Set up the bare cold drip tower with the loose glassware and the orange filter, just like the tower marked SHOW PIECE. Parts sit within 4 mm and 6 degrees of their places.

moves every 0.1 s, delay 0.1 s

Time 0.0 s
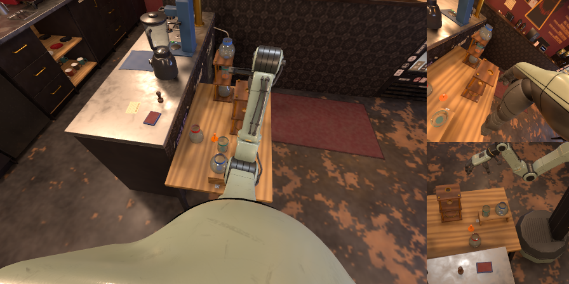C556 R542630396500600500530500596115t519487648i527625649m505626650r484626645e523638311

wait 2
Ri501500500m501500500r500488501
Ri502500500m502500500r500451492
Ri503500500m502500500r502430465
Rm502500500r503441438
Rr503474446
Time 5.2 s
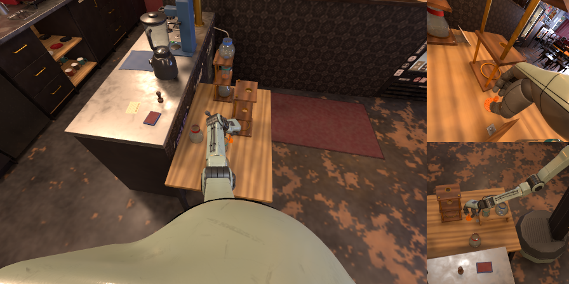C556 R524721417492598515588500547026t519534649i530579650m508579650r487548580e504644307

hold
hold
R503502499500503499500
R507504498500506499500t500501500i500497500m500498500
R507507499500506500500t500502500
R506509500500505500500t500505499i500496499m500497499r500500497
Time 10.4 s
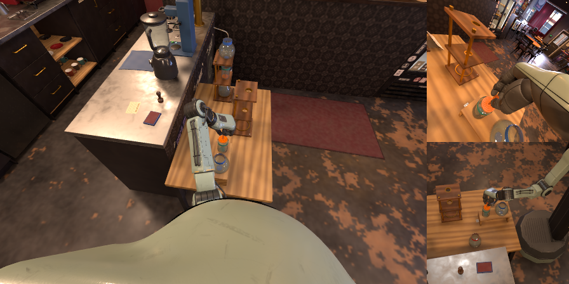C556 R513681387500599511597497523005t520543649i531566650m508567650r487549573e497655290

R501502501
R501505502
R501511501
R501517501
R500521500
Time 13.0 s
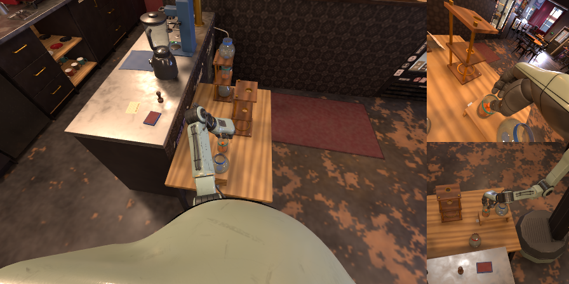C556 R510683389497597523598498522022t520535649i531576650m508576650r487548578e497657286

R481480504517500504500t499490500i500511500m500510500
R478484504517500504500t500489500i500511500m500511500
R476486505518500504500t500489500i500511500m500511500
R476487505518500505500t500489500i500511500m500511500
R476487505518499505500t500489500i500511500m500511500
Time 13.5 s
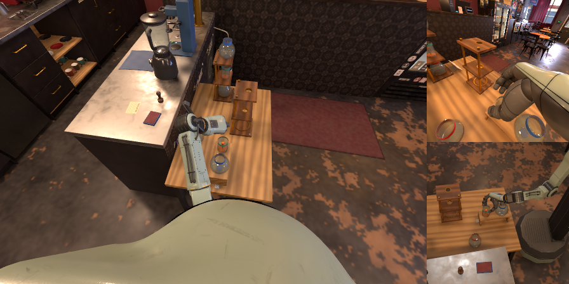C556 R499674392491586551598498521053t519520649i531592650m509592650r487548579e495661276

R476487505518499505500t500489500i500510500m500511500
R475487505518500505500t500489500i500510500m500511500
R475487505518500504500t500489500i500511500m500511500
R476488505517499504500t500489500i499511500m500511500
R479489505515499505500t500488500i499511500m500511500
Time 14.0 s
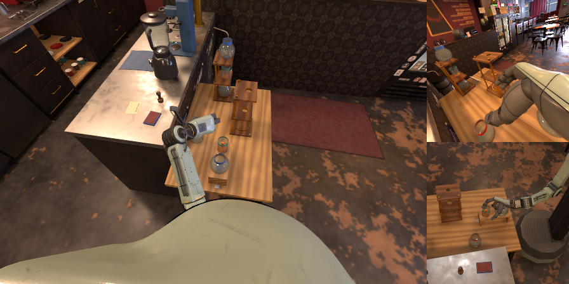C556 R484665397483560578598499521092t519500649i531611651m509611650r487548579e494663268

R483491504513499504500t500489499i500510499m500510499
R488494502509499502500t500494499
R494497501505500501500
R497498501i500501500
hold
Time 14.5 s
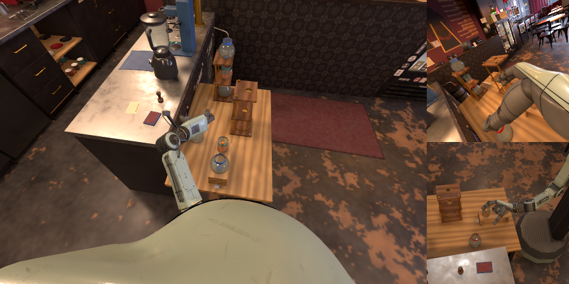C556 R479662398482550584598500522108t519492648i531620650m509620649r487548579e493664266

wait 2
R501501500
R501505500e501505499
R500510500e501511499
R500514500e500515499
R500518500e501518499
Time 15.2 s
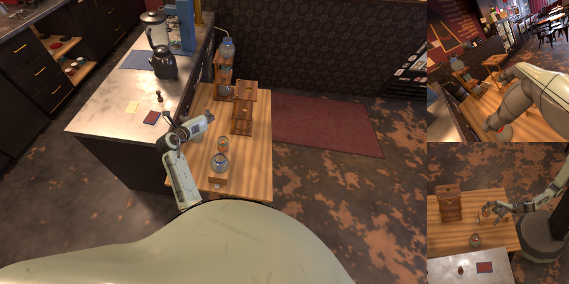C556 R479663398481550584598500522108t519492648i531620650m509620649r487548579e493665266

R500522500e501520498
R500525500e501521498
R500523500e501521498
R500520500e501520499
R500519500e500520499
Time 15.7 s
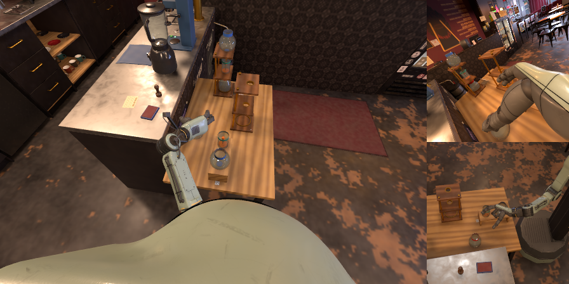C556 R479664398481550584598500522108t519492648i531620650m509620649r487548579e493665266

R500520500e500520499
R500519500e500520499
R500519500e500520499
R500519500e500520500
R500520500e500520499
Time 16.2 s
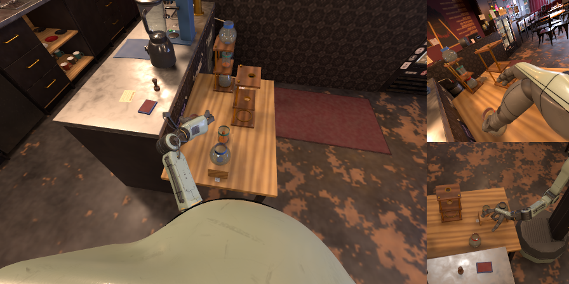C556 R479664398481550584598500522108t519492648i531620650m509620649r487548579e493665266

R500519500e500520499
R500520500e501520499
R500518500e500520500
R500519500e500520500
R500519500e500520499
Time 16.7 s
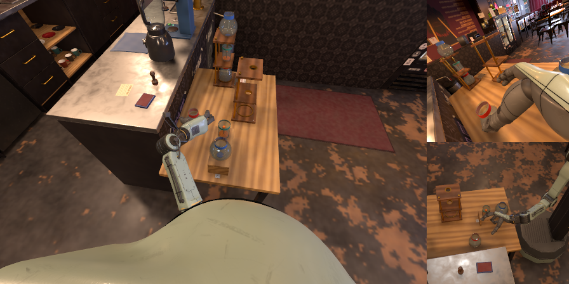C556 R479664398481550584598500522108t519492648i531620650m509620649r487548579e493665266

R500519500e501520499
R500520500e501520499
R500520500e501520499
R500520500e500520499
R500519500e500520499
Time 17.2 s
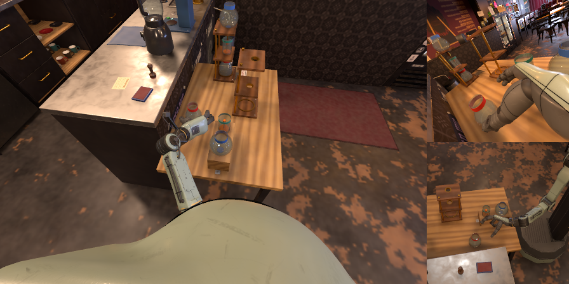C556 R479664398481550584598500522108t519492648i531620650m509620649r487548579e493665266

R500518500e500520500
R500515500e500520501
R500511500e500517501
R500506500e500509500
hold
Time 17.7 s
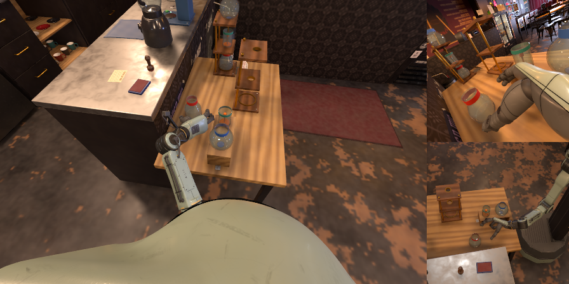C556 R479662398481550584598500522108t519492648i531620650m509620649r487548579e493664266

hold
hold
hold
R499504506
R497507512
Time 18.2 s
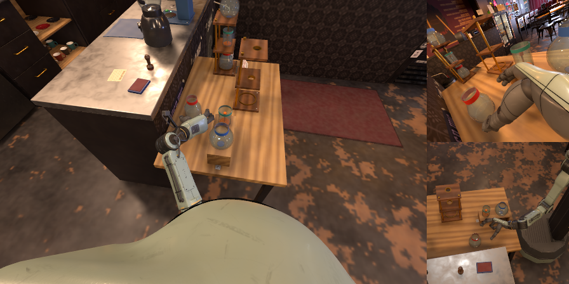C556 R479663399481550584598500522108t519492648i531620650m509620649r487548579e493664267

R498506510
R499504506
hold
hold
R500501500
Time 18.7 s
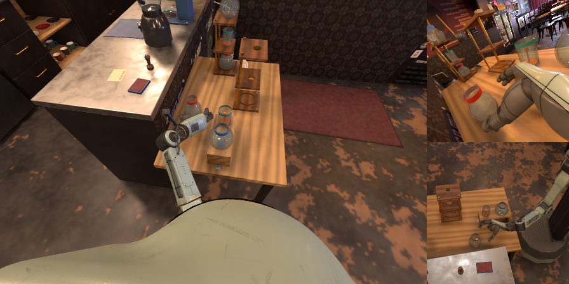C556 R478665402481550584598500522108t519492648i531620650m509620649r487548579e492663269

hold
R500501502
R498505509
R497511518
R496516525
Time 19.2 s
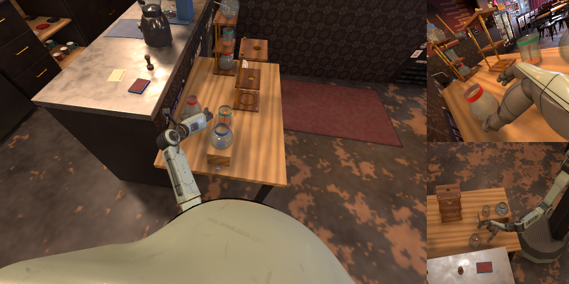C556 R477667407481550584598500522108t519492648i531620650m509620649r487548579e491662273

R495517529t500503500i500498500m500497500
R495515526t500505501m500498501
R495512520t500506502i500497501m500497501r500500497
R496510516t500502500i500499500r500500501
R497508514t500499500m500499500r500500501
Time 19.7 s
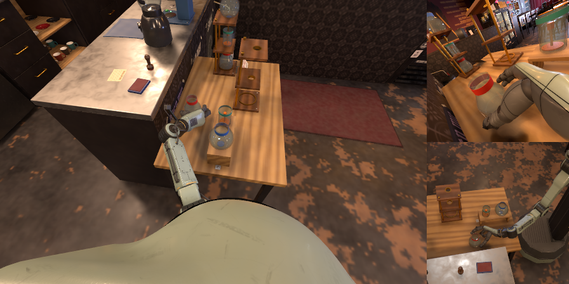C556 R474676421482550584598500522100t519498649i531616650m509616650r487548579e487657283

R498505508t500498499
hold
R500500499
hold
Rt500501500i500498500m500499500
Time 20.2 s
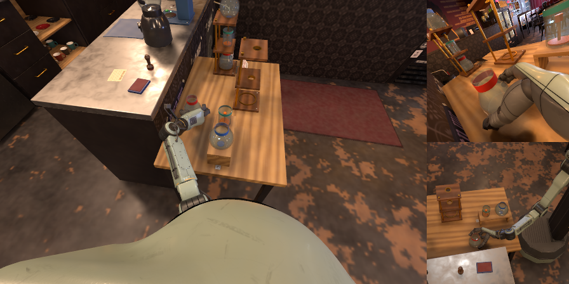C556 R474677422481550584598500522101t519496649i531616650m509616650r487548580e487656285

Rt500505500i500495500m500496500
Ri500495500
Rt500505500i500495500m500496500
Rt500504500i500495500m500495500
Rt500504500i500495500
Rt500504500i500495500m500495500
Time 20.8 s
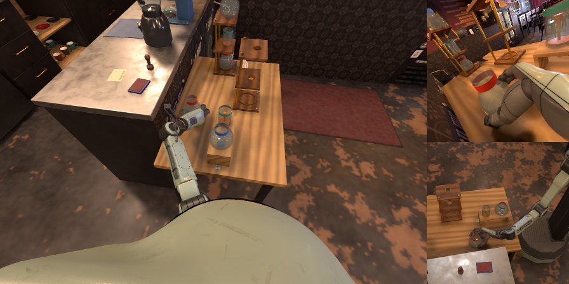C556 R474677422481550584598500522086t519503649i531608650m508609650r487548580e487656285

Rt500504500i500499500m500495500
Rt500499500i500501500m500495500
Rt500506500i500496500m500498499r500500499
Rt500515500i499492500m500495499r500500496
Rt501522500i499489501m500492499
R500498500r500500496
R501493500t501521499i500488500m499490499r500500497
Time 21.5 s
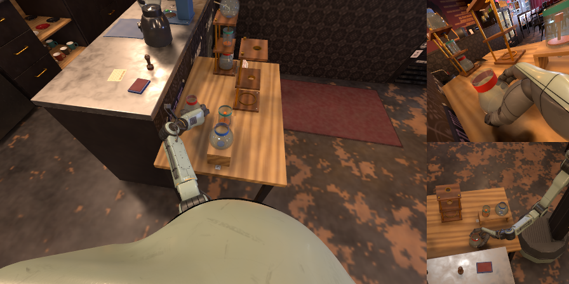C556 R474676422481550584598500522082t519506649i531607650m508607650r487549576e487656285

R501487500r500500497
R500484500m500489499r500501497
R500486500
R500490500i499489500m500490499r500501497
R500494500
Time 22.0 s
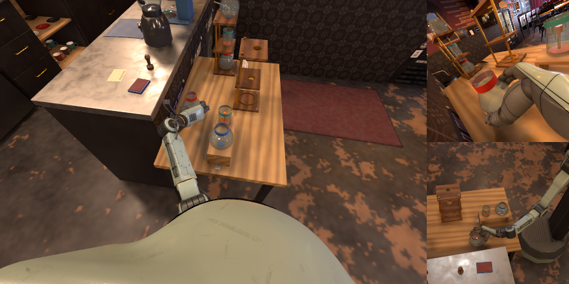C556 R474670422481551584598500522081t518506649i531606650m509606650r487550571e487656286

R500496500t503521499r500501497
hold
hold
Rr500501499
R501498500501499500500
R505487500500498500500
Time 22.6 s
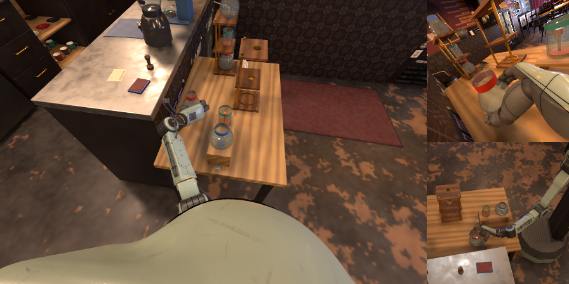C556 R474669422481550585598500522081t519506649i530606650m508606650r486551568e487656285

R512475501499497501500
R520464502500495501500
R525458502500495500500
R530457501500495500500
R534459498500495500500
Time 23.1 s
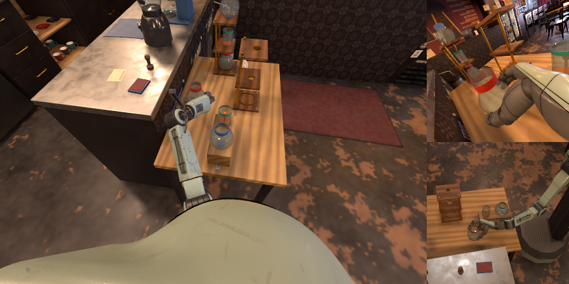C556 R485650423474551582595501530081t519506649i530606650m508606650r486551568e492656287

R539465494500495500500
R542470491500494500500
R546478488500494500500
R548486485500495500500
R550494484501495500500
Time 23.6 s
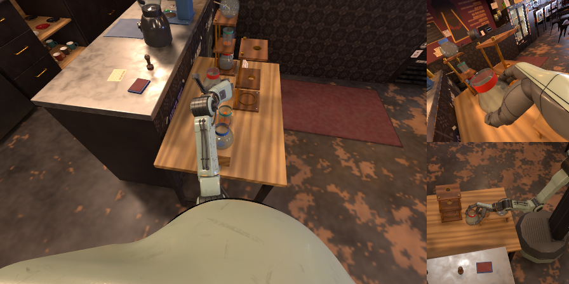C556 R506636418465551579592501540081t519506649i530606650m508606650r486551568e503657286

R550500484501495500500
R550508484500495500500
R549512486500496500500
R548518488500496500500
R547521491501495500500
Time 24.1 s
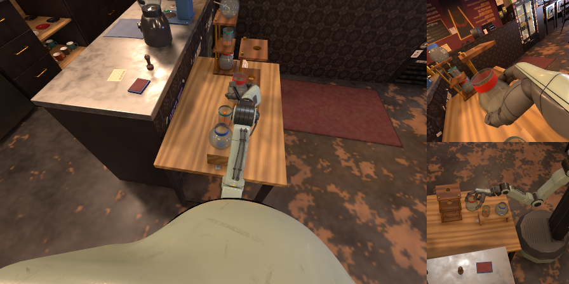C556 R534639409458551575587501549081t519506649i530606650m508606650r486551568e515660278

R546525495501495500500
R545528499500495500500
R543529506500495500500
R540529512500495500500
R535529517500495500500
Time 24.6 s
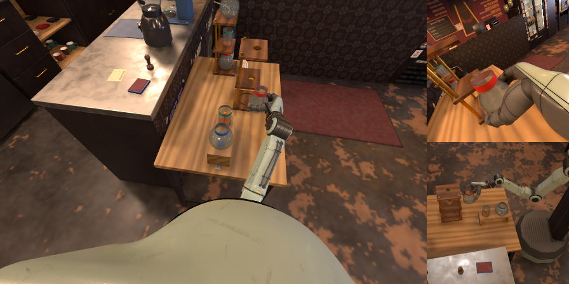C556 R558654409449550570581500558081t519506649i530606650m508606650r486551568e526658279

R530526520500495500500
R523523522500495499500
R515519522500495499500
R508513517500497500500
R503507511500499500500
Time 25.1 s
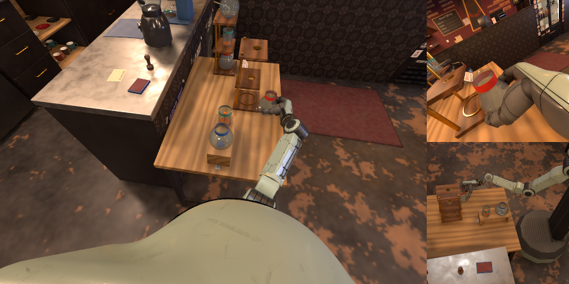C556 R571668420442549564574500567081t519506649i530606650m508606650r486551568e537649290

R500503506
R499500502500500499500
hold
hold
hold
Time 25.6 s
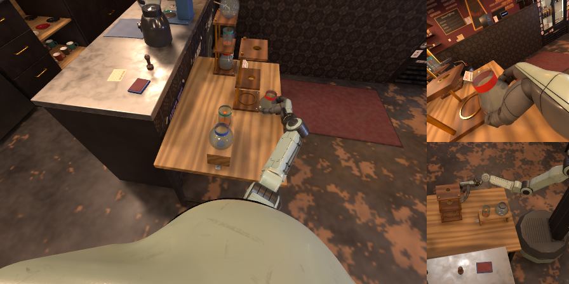C556 R572669422442550564574500568081t519506649i530606650m508606650r486551568e537648292

R500499500
R498499502
R492499508
R485499516
R479500522
R476499526
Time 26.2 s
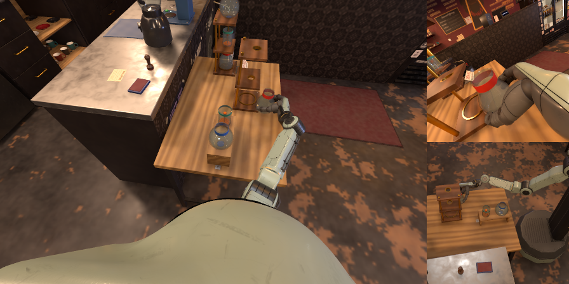C556 R566669429441550564574500568081t519506649i530606650m508606650r486551568e536646296

R475499526
R477499524
R480499521
R483499518
R486499515500500500500
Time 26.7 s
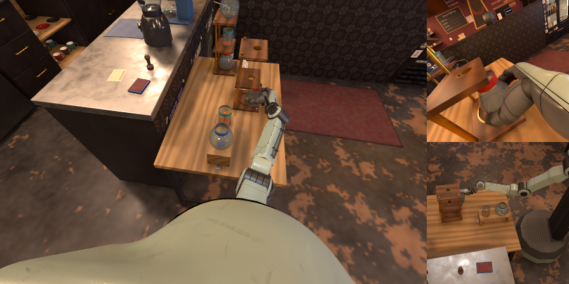C556 R555669441441550564574500568081t519506649i530606650m508606650r486551568e532641304

R488499512
R492499508
R495501505
R498502502
R500504500
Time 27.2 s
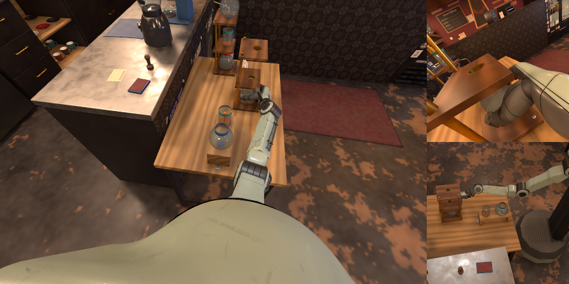C556 R550670446441550564573500568081t519506649i530606650m508606650r486551568e531638308

R500506500
R500505500t501515500i500493500m500493500
Rt500504500i500498500m500498500
Rt500499500i500501500m500501500
hold
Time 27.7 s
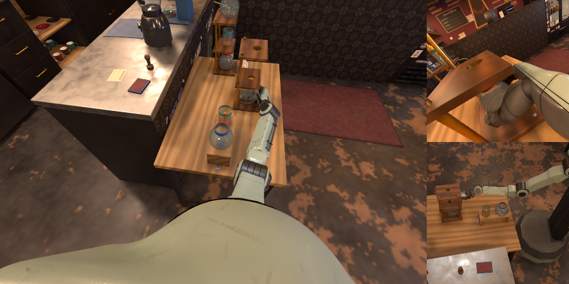C556 R550672446441550564573500568084t519504648i531607650m508607650r486551568e531638308

Rt501500500i500501500m500501500
Rt501500500i500501500m500501500
Rt500497500i500503500m500503500
Rt500493500i500506500m500506500r500498504
Rt500495500r500499506
Rt500498500r500499506
R502500498r500499507
R507500492t500498500i500503500m500503500r500499506
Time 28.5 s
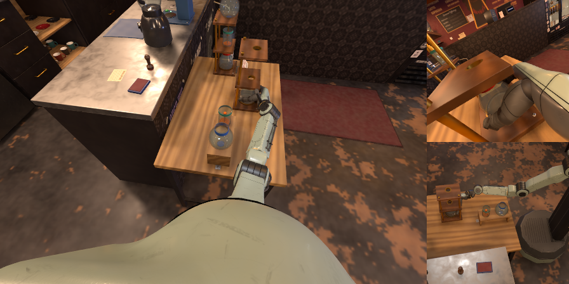C556 R550672446441550564573500568097t519498648i531614650m508614650r487550574e531639308

R514500485r500499504
R521500478
R525499473r500500501
R526499472r500500501
R524499474
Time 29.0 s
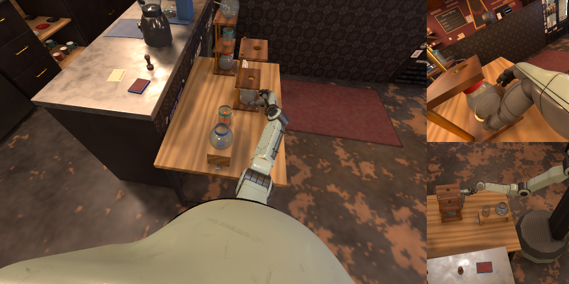C556 R560672435442550564574500567102t519495648i531617650m508616650r487549579e534645299

R519500479
R513499486
R507500492
R504500496
R502500498
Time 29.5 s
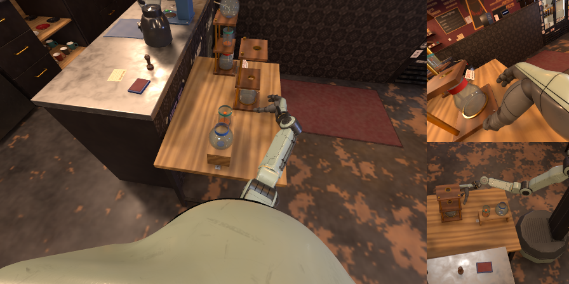C556 R568672426441550564574500568102t519495648i531617650m508616650r487549580e536647294

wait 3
Ri500501500
Rt500498500i499503500m499502500r500499506
Rt500495500i498504500m498505500r499500530
Rt500493500i497505500m498508500r497532559
Rt501494499i497502500m498507500r497566557
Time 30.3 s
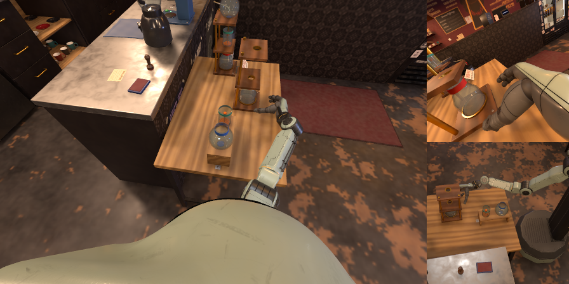C556 R568672426441550564573500568110t519491648i529621650m507620650r486546601e536647294

Ri499503499r498574531
Rr500548505
Rr500518498
Ri500501500r500505499
hold
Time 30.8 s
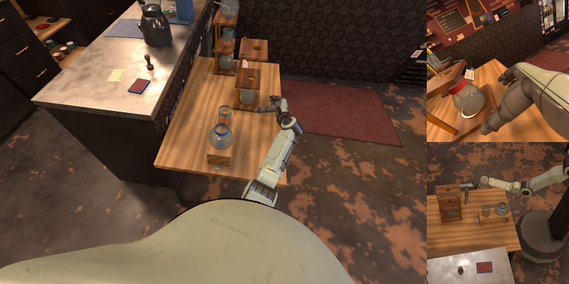C556 R568672426441550564573500568115t520487647i528625649m505625650r484625646e536647294

hold
R496492491501496502500t500506501i500496501m500499500r500499500
R491484482502492504500t500510501i500492501m500496500r500496500
R486481473503488506500t500512501i500490501m500492500r500492500
R482481467504485509500t499511500i500490500m500490500r500490500
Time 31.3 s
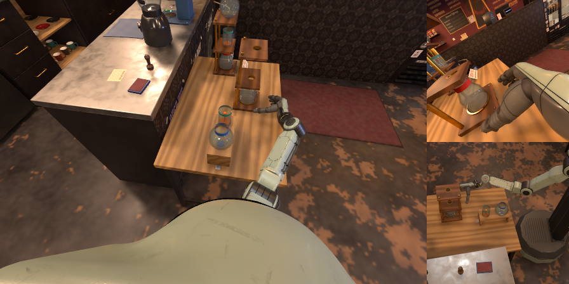C556 R565667420434546560568501573107t520495649i527619650m506623650r484623646e537649290

R481482465505484510500t499510500i500490500m500489500r500490500
R480484465505484510500t500506500i500490500m500489500r500490500
R479485466505484509500t500506500i500496500m500489500r500490500
R478486467504483509500i500496500m500495500r500496500
R478485469504483510500t500501500i500501500m499500500r500496500
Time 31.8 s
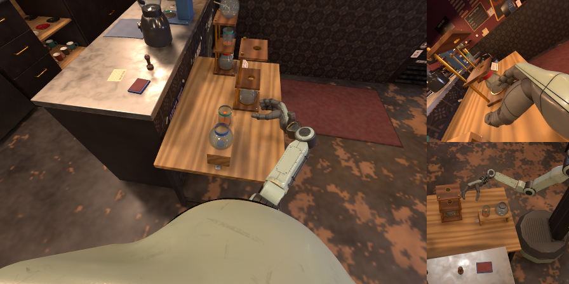C556 R553657401414529541544503590078t520508649i527605650m506605650r484606646e537653282

R476486472505483510500t500505500i500497500m499500500
R473488476505484510500t500501500i500500499m500498500r500500499
R471490480504485509500t500502500i500500499m500499500r500499500
R470494488503489506500t500499500i500499500m500498500r500499500
R472499496502493504500t500499500
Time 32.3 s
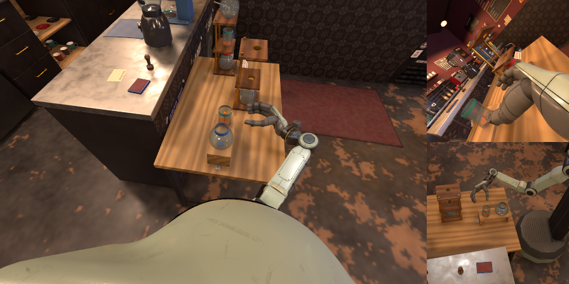C556 R538649386402511517517501599074t520511649i527604649m505604650r484604645e535655280

R480501500
R489501501
hold
R499500500
hold
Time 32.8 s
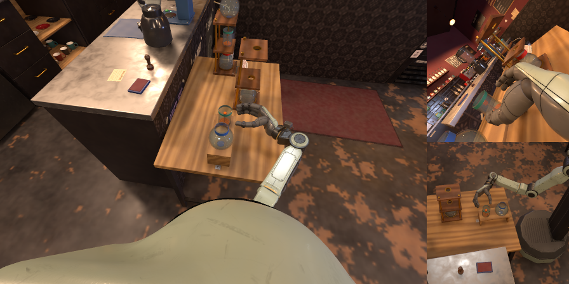C556 R530650386401509513513500599073t520510649i527602650m505603650r484604646e532656280

hold
R489501501
R478502503t500502500i500498500m500498500r500498500
R474502503i500499500m500499500r500497500
R476502503t500507500i500496500m500498500
R479502502t500501500i500499500m500499500
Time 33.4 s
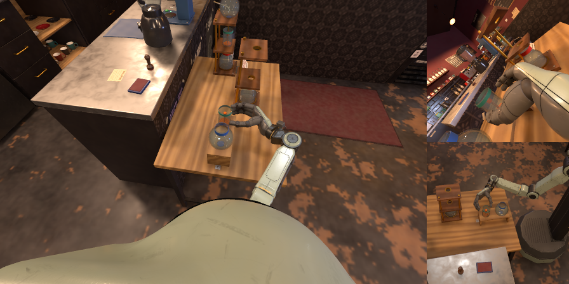C556 R520650387401509512512500599069t520513649i527601650m505602650r484601646e527658278

R484502502t500505500i500497500m500497500
R490501501t500498500i500501500m500499500
Ri500501500
Ri500501500
Rt500502500i500498500m500498500r500498500
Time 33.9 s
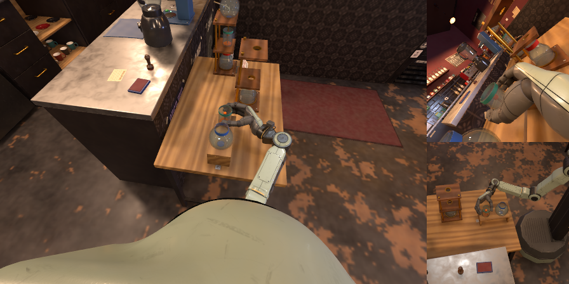C556 R515651388401509513513500599068t520513649i527600650m505600650r484601646e525659277

Rt500505500i500495500m500495500r500495500
Rm500495500
Rt500504500i500495500m500494500r500495500
Rt500504500i500495500m500494500r500495500
Rt500499500i500495500m500494500r500495500
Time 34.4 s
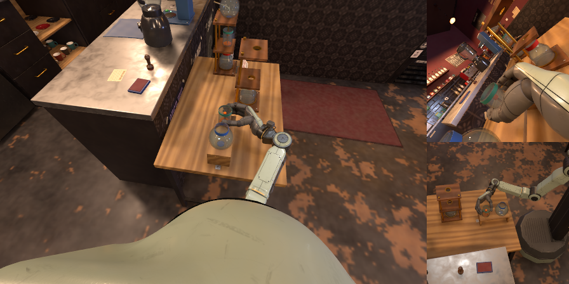C556 R515651388401508513513500599055t520518649i527592650m505592650r484593646e525659277

Ri500495500m500499500r500495500
Rt500503500i500499500m500499499r500494500
Rt500511499i500498499m500498499
Rt501517498i500495499m500496499r500498499
R500498500t501517498i500493499m500495499r500497499
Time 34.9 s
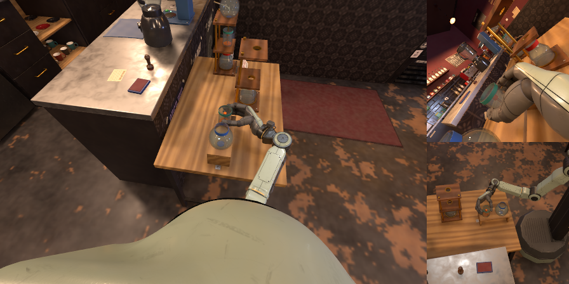C556 R515651388401508513513500599053t520519649i527591650m505591650r484590646e525659277

R500492500t500517498i500492499m500494499
R500484500r500497499
R500477500
R500472500
R500475500r501498500
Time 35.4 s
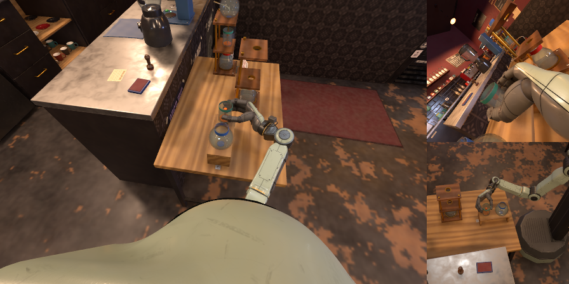C556 R515641388401509513513500599052t520519649i527590650m505590650r483590645e526658278

R500481500
R500488500
R500493500
hold
hold
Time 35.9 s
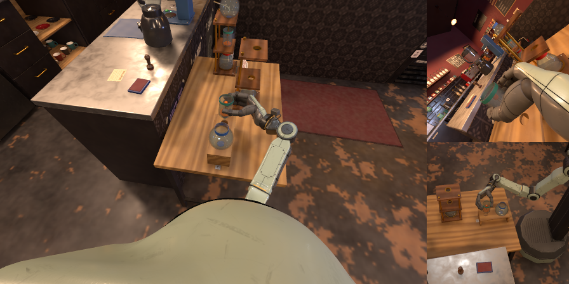C556 R515635388401509513513500599052t520519649i527590650m505591650r484590646e526658279

hold
R508491503501504500500
R519483507501508499500
R531482512501511499500
R539485516501513500500
R543487518500514500500
